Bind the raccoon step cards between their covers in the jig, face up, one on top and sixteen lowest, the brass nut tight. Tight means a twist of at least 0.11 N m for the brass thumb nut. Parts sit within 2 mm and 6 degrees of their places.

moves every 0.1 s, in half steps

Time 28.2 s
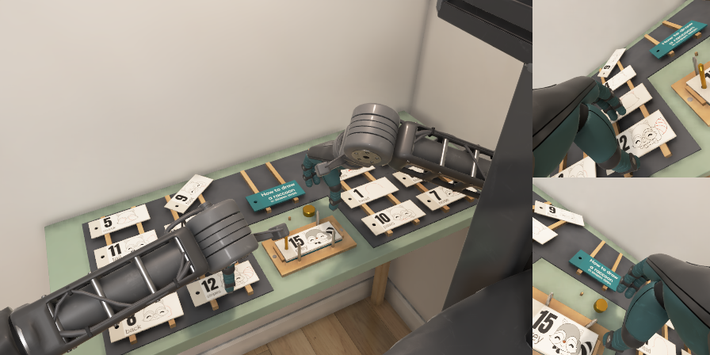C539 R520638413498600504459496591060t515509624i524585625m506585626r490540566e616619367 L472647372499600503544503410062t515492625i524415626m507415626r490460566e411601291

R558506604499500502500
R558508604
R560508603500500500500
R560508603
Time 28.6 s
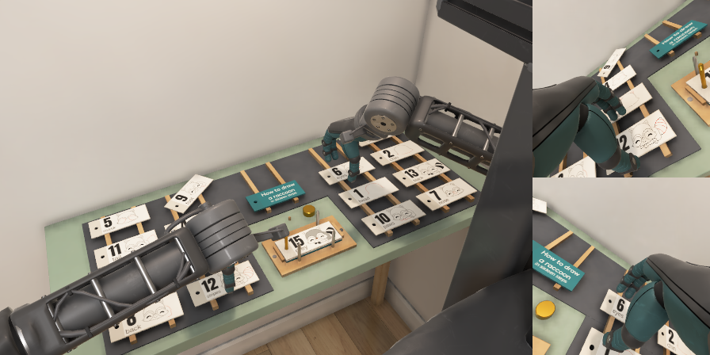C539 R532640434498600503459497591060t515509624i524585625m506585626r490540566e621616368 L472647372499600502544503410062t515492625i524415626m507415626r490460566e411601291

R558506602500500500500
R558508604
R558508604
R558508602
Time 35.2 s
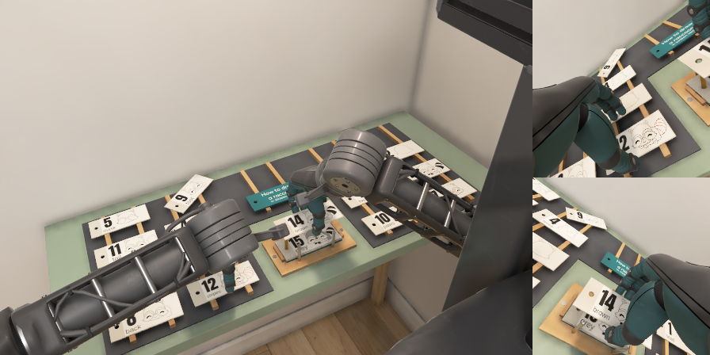C539 R511641395498600502460498592048t515516625i524579626m507579625r490540564e599639352 L472647372499600502544503410062t515492625i524415626m507415626r490460566e411601291

hold
R500504500497500503500
R503508499494500505500
R503510499
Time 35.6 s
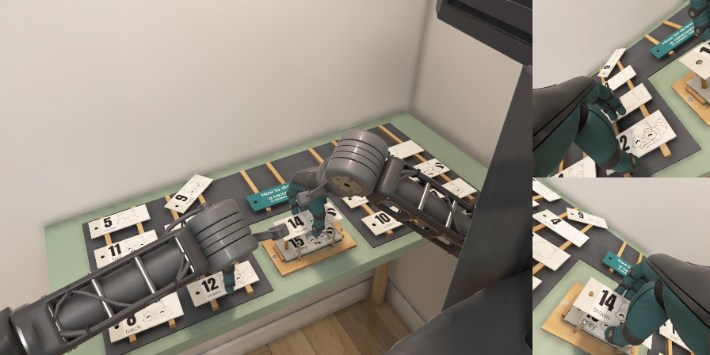C539 R511642395496600499460499592048t515516625i524579626m507579625r490540564e599639352 L472647372499600502544503410062t515492625i524415626m507415626r490460566e411601291

R500510500
hold
hold
hold
R500506500
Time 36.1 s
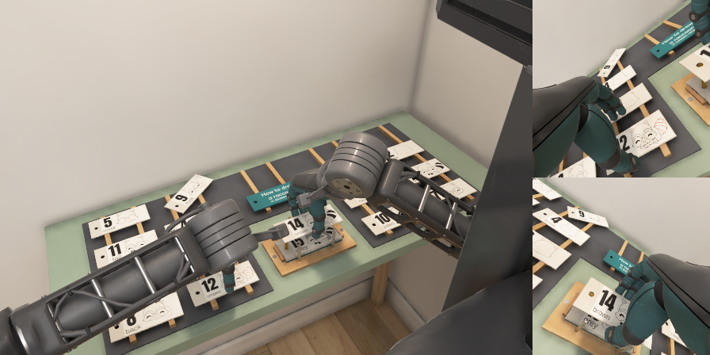C539 R511643395496600499460499592048t515516625i524579626m507579625r490540564e599640351 L472647372499600502544503410062t515492625i524415626m507415626r490460566e411601291

R500514500
R501526498500498500500
R501530498
R502534501
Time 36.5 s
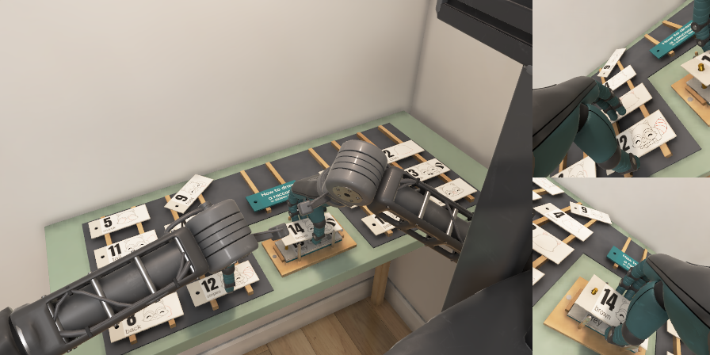C539 R511646395496600499459499591047t515516625i524578626m507579625r490540564e601641350 L472647372499600502544503410062t515492625i524415626m507415626r490460566e411601291

R502536501
R500532500
R500522500
R500512500
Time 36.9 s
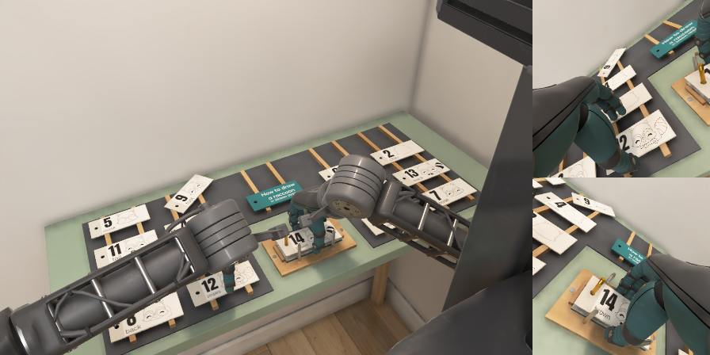C539 R511653395496600499459499591047t515516625i524578626m507578625r490540564e603643348 L472647372499600502544503410062t515492625i524415626m507415626r490460566e411601291

hold
hold
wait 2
R500500500t500502500
R500494500t500501500m500499500
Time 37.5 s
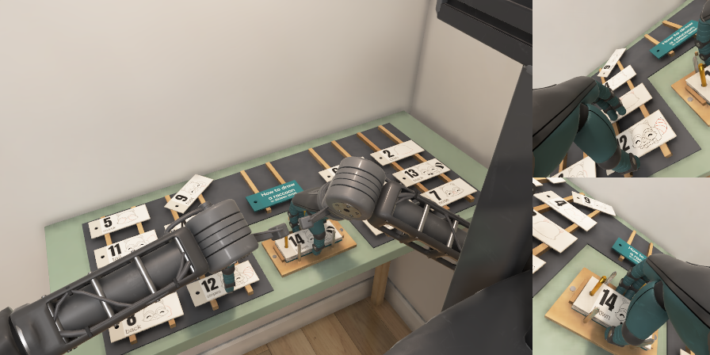C539 R511654395496600499459499591047t515516625i524578626m507578625r490540564e603643347 L472647372499600502544503410062t515492625i524415626m507415626r490460566e411601291

R500480500t500499500i500501500m500501500
R500464500t500497500i500504500m500504500
R501446503t500494500i500506500m500506500
R508436509t500494500i500506500m500505500r500500501
